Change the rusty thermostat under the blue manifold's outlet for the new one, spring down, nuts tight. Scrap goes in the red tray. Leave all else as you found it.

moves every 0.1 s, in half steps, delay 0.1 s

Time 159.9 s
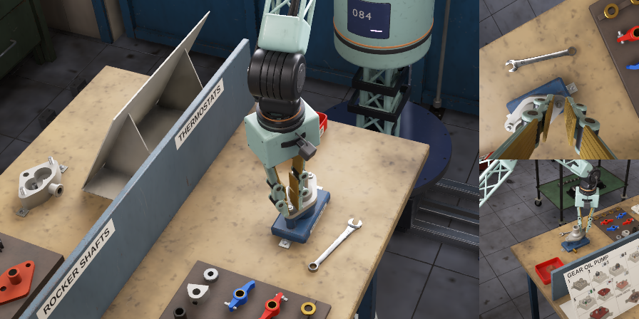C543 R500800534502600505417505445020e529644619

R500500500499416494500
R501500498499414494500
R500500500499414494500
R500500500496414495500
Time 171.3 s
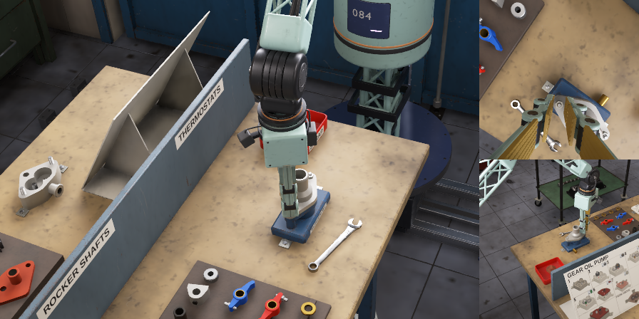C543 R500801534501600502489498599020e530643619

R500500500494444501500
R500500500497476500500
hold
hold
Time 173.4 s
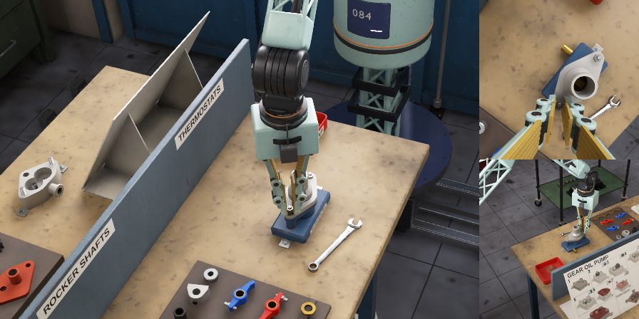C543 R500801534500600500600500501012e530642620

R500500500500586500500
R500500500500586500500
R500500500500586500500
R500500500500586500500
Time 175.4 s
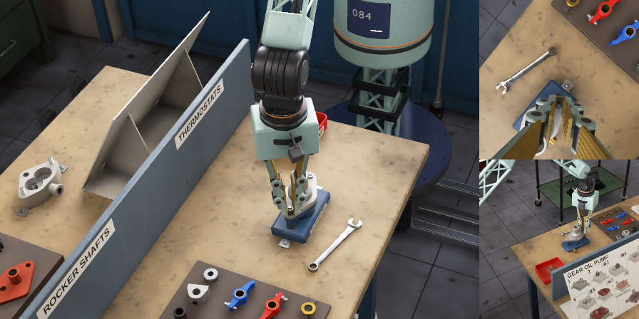C543 R500801534500600500400500496012e530642620

hold
hold
R500500500500488500500
R500500500501458498500
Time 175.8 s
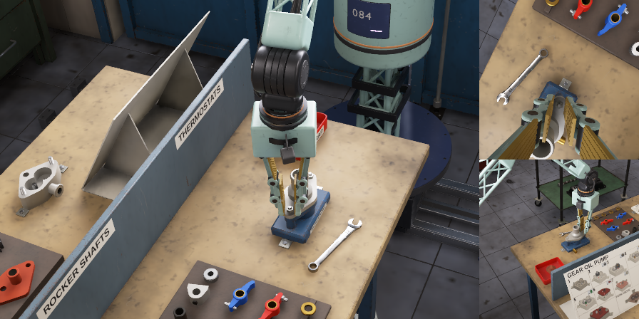C543 R500801534500600500400500509020e530642620

R500498500505432496500
R498498499505418496500
R498498499505416493500
R500500500505416493500
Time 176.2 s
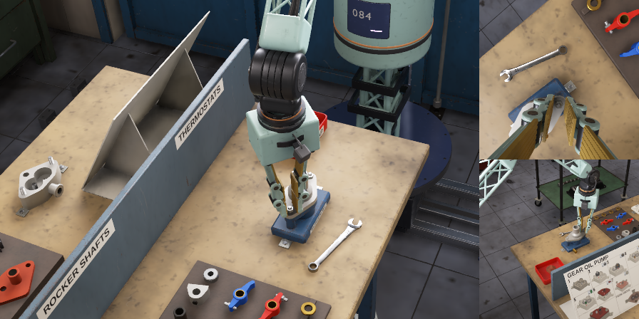C543 R500801534502600503408503461020e529643619

R498500499503416495500
R500500500501416496500
R500498500499416494500
R500500500497414493500
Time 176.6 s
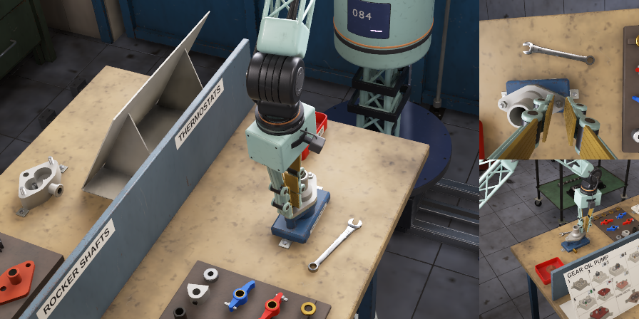C543 R500800534503600506447507416020e529646618

R500502500497414493500
R500500500496414495500
R500500500496414495500
R500500500498414496500
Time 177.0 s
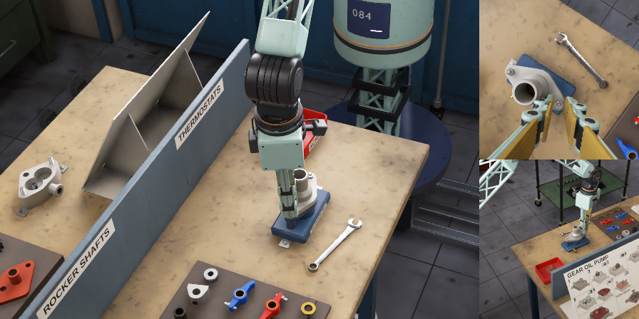C543 R500801534503600506506506400020e529646618

R500500500498414496500
R501500498499414494500
R500498500497414493500
R500500500497414493500
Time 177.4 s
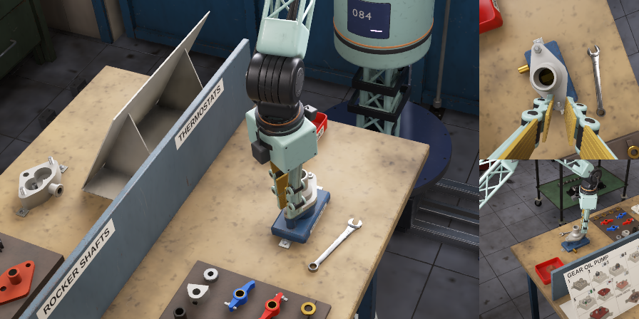C543 R500800534503600507563503423020e529646618

R499500502496414495500
R500500500496414495500
R500500500498414496500
R500500500498414496500
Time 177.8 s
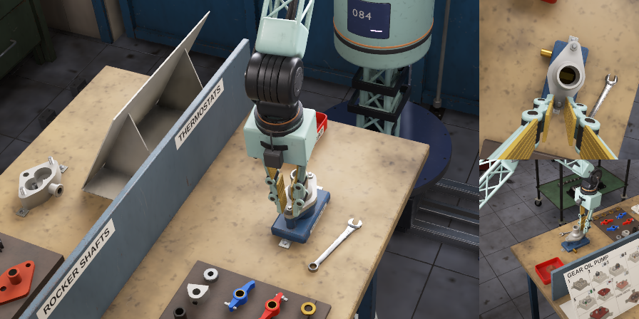C543 R500800534503600506597498474020e529646618

R500500500496414495500
R500500500497414493500
R500500500499414494500
R501500498498414496500
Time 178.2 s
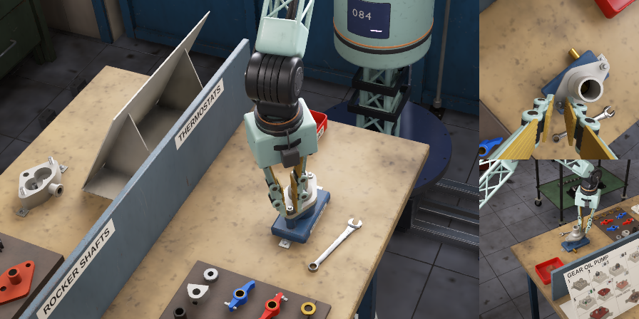C543 R500800534503600506593495535020e529646618

R500500500496416495500
R500500500496414495500
R500502500496414495500
R502500501495416497500
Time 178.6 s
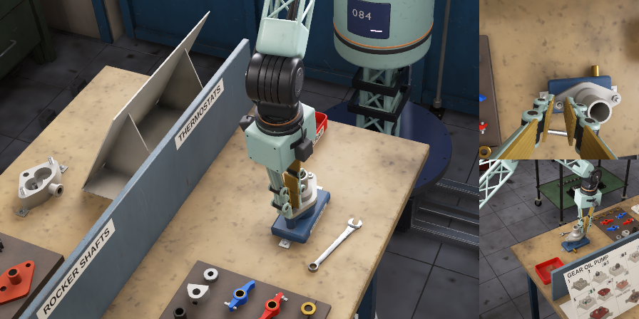C543 R500801534503600506555493583020e529646618

R499500502494416498500
R500502500493416500500
R502502501493416500500
R502502501493418503500
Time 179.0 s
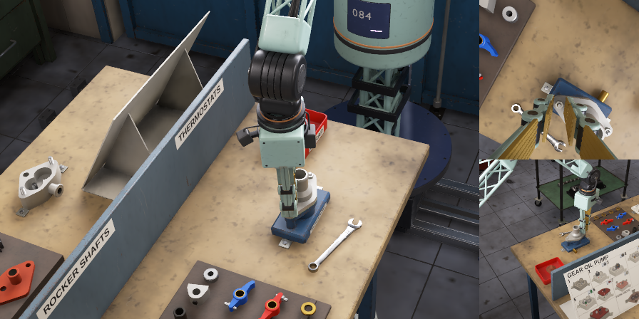C543 R500801534501600503498497600020e529644619

R499500502494428501500
R502500501497456500500
hold
hold
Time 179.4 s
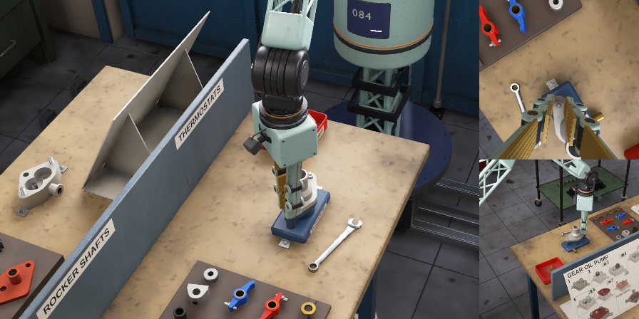C543 R500801534500600500458500591020e530642620

hold
R498500499500502500487
R500500500
R500500500500500500500
hold
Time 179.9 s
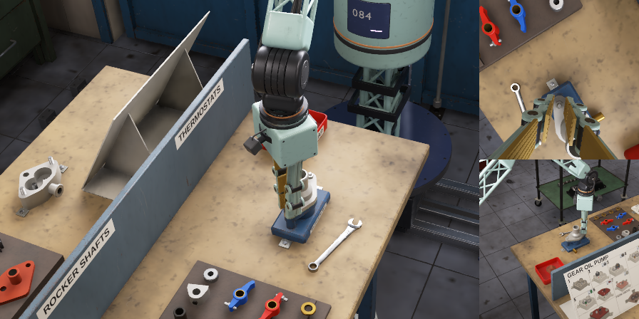C543 R500801534500600500458500591018e530642620

hold
hold
R500500500500510500500
R500500500500542500500
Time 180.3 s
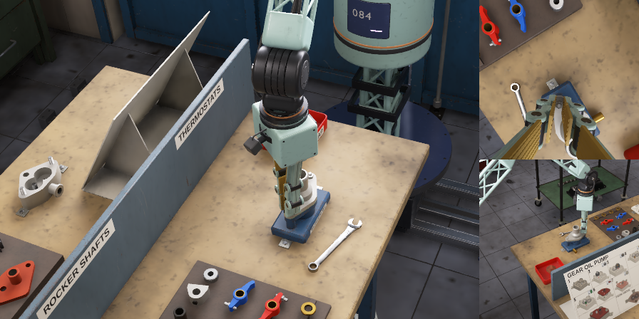C543 R500801534500600500458500591012e530642620

R500500500500570500500
R500500500500584500500
R500500500500586500500
R500500500500588500500
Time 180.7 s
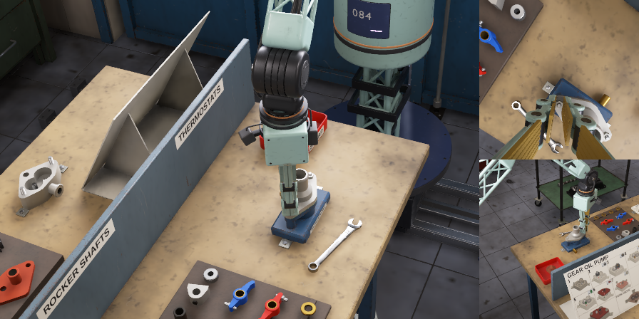C543 R500801534500600500506500600012e530642620

R500500500500586500500
R500500500500586500500
R500500500500586500500
R500500500500586500500
